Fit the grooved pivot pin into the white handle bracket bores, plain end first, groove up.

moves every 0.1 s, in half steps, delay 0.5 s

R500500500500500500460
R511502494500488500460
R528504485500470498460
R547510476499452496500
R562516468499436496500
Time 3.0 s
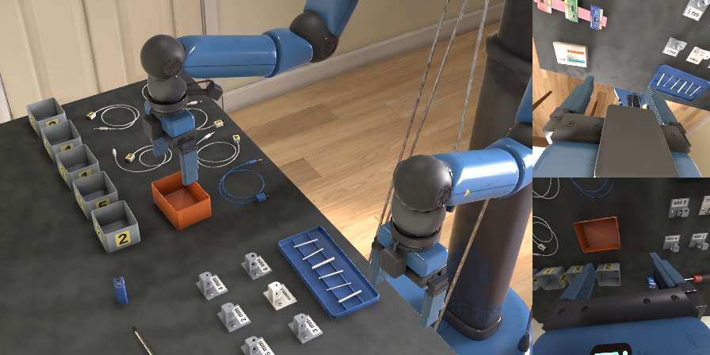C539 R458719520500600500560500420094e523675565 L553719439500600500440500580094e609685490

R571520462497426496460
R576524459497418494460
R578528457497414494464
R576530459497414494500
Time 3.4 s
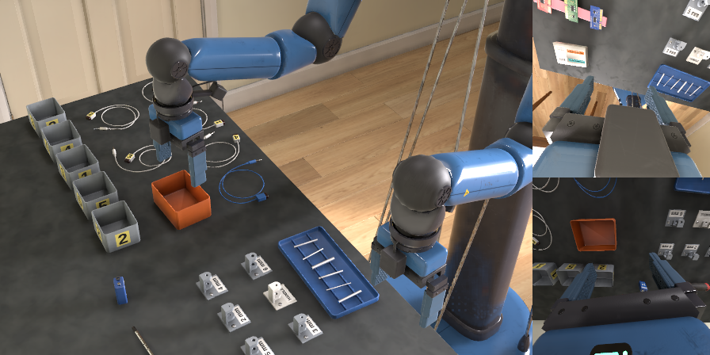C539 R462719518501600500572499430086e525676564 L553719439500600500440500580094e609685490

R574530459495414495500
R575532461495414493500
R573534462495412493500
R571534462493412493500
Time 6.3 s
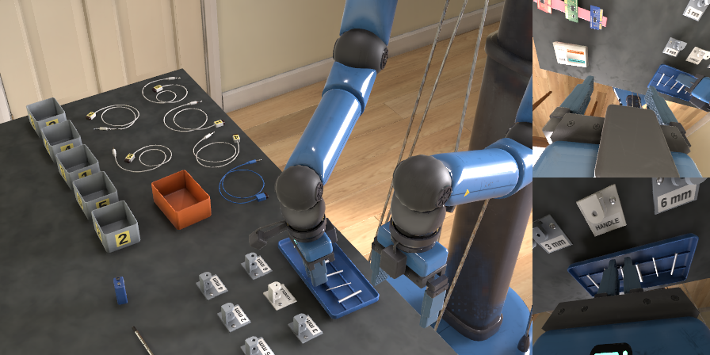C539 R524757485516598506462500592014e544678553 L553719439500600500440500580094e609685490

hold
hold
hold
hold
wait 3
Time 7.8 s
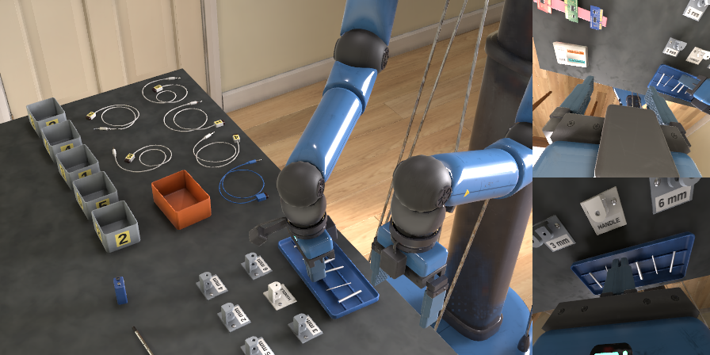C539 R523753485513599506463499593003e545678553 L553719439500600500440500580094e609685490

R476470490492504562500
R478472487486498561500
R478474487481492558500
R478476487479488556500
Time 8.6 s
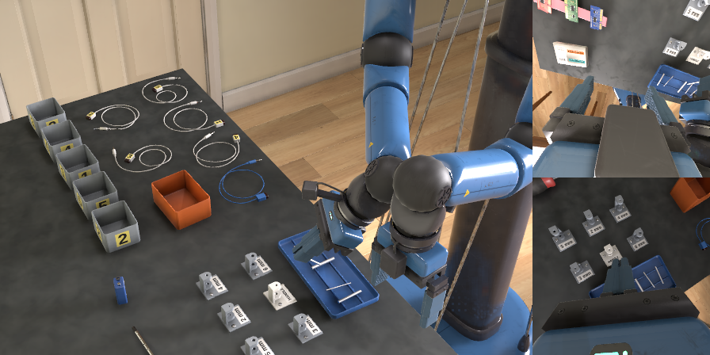C539 R514737481437577505485481597003e557680556 L553719439500600500440500580094e609685490

R480500489477466534500
R485504492482470523500
R487506496486476516500
R491506497492484511500
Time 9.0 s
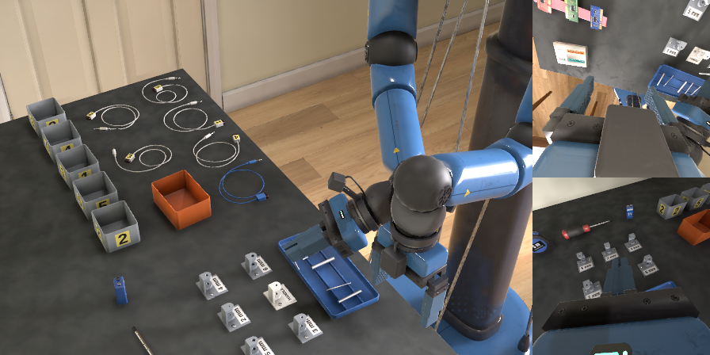C539 R509733478413545482476492597003e560683564 L553719439500600500440500580094e609685490

R496506499497492505500
R498508500
R498506500
hold
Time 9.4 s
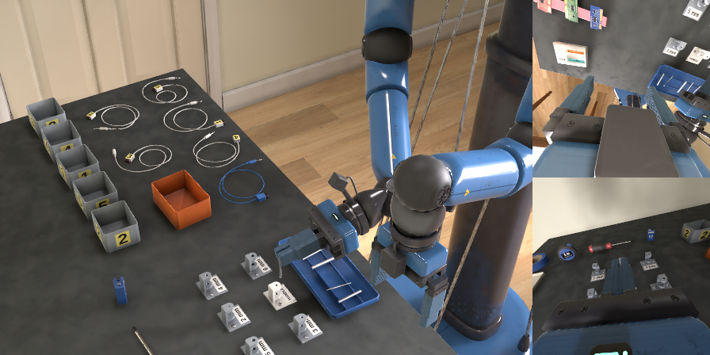C539 R505733475413520455454499589003e560685573 L553719439500600500440500580094e609685490

R500502500500500500500
hold
hold
hold
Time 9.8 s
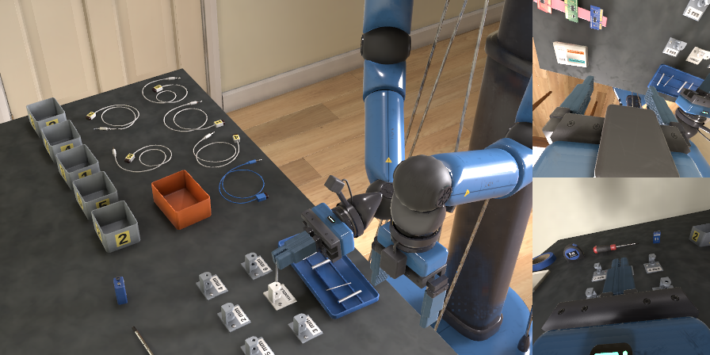C539 R504735475415516450449500586003e559686574 L553719439500600500440500580094e609685490

R498500500
R498502500502500498500
R500504500
R500508500
R500508500
R500508500
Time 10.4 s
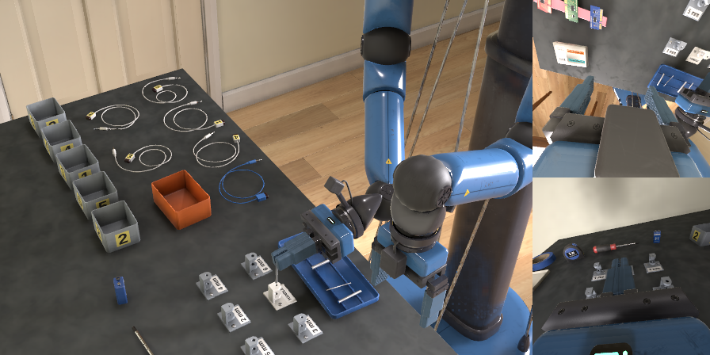C539 R504735475415516450449500586003e559686574 L553719439500600500440500580094e609685490

hold
hold
hold
hold
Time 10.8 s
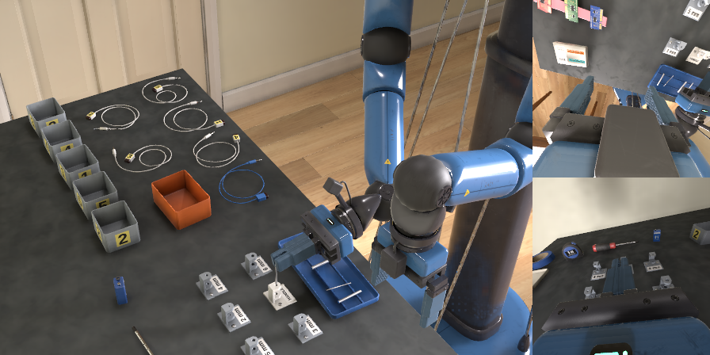C539 R504736475415517450449500586003e559686573 L553719439500600500440500580094e609685490

R500508500
R500518500
R500522500
R500522500
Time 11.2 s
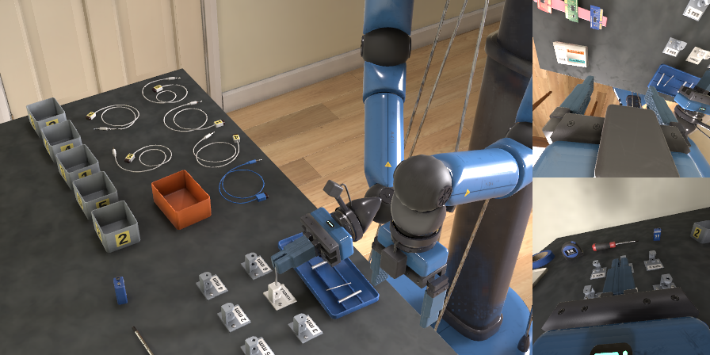C539 R504737475415517450449500586003e559685572 L553719439500600500440500580094e609685490

R500522500
R500520500
R500516500
R500512500
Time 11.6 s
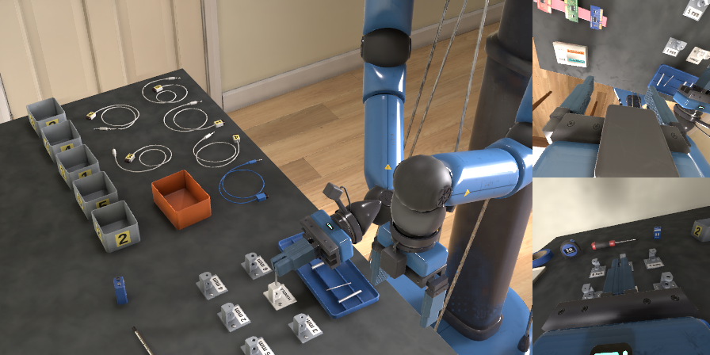C539 R504740475415517450449500586003e559685570 L553719439500600500440500580094e609685490

R500508500
R500508500
hold
hold
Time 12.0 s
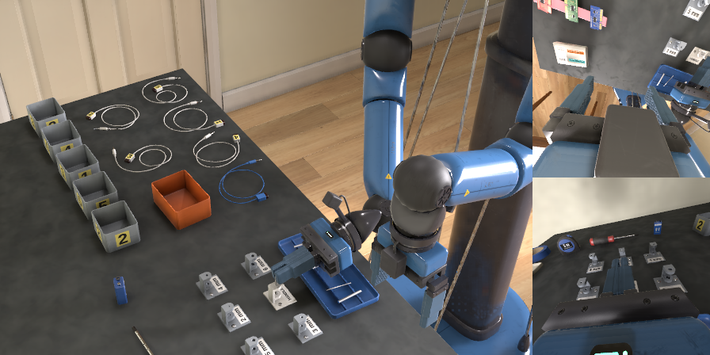C539 R504744475415517450449500586003e559684567 L553719439500600500440500580094e609685490

R500506500
R500502500502500498517
hold
L500498500
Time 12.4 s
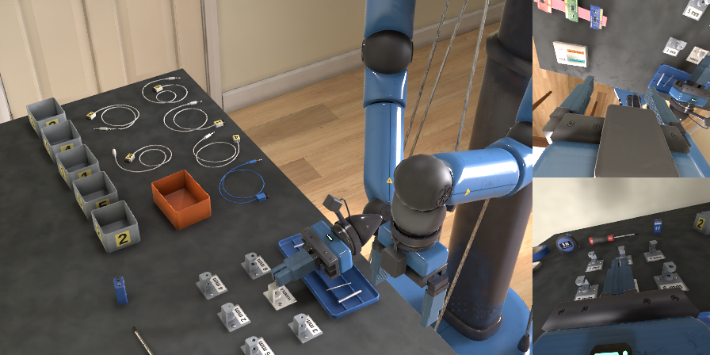C539 R504745475415516450449500586003e558683564 L553718439500600500440500580094e609685490

R500502500500498498500
hold
hold
R502498502
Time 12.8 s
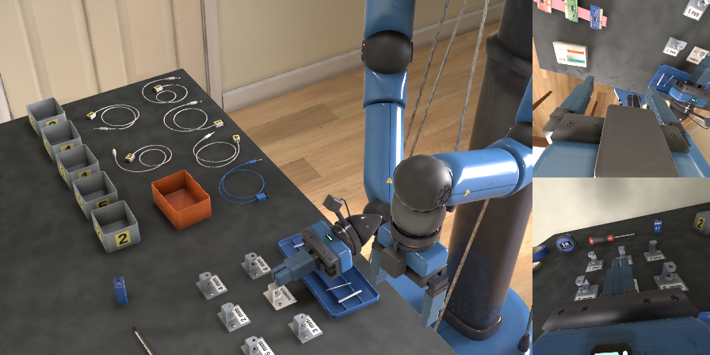C539 R504745475415517450450500586003e559684565 L553719439500600500440500580094e609685490

R509494507
R516486510500500500520
R525472516
R531456519
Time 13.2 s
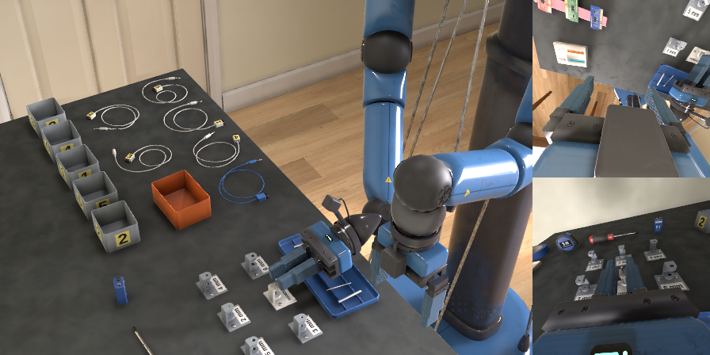C539 R504746475415517450449500586020e558684565 L553718439500600500440500580094e609685490

R534444521
R534438521
R527444516
R518458511
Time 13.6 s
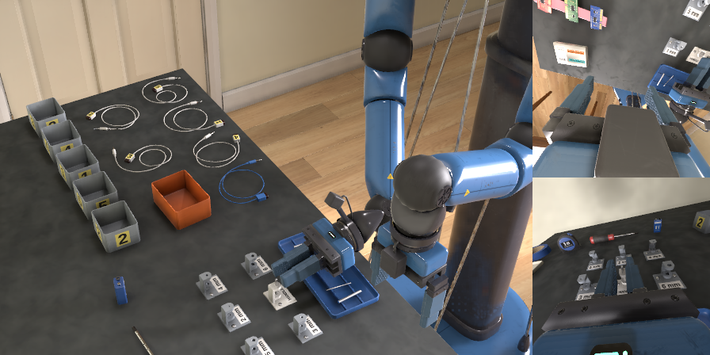C539 R506744476415518450449500586020e559685568 L553719439500600500440500580094e609685490

R509476505
hold
hold
hold
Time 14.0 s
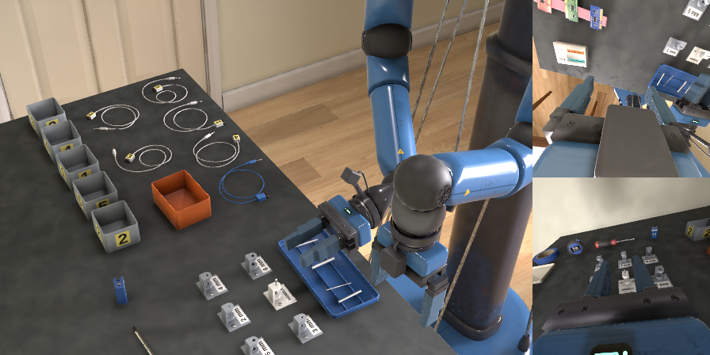C539 R513733480415518450449500586040e561687582 L553718439500600500440500580094e609685490

hold
hold
hold
hold
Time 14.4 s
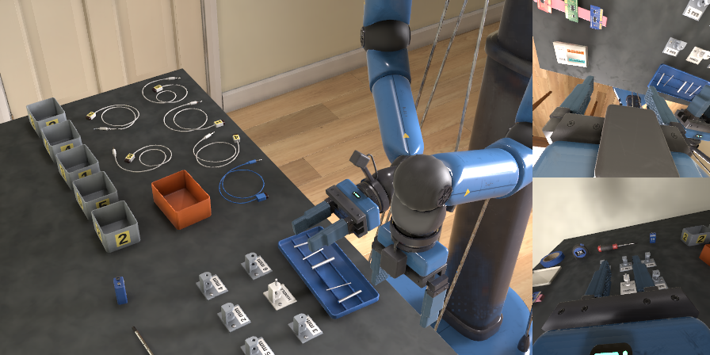C539 R516727482415518450449500586040e561687586 L553718439500600500440500580094e609685490

hold
hold
hold
hold
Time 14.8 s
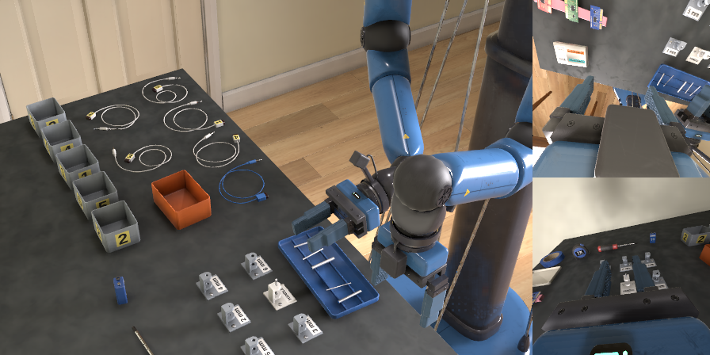C539 R516727482415517450449500586040e561687586 L553718439500600500440500580094e609685490

hold
hold
hold
hold
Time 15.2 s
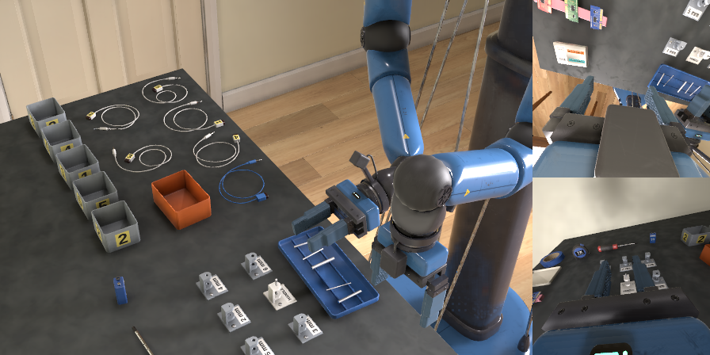C539 R516727482415517450449500586040e561687586 L553718439500600500440500580094e609685490

done
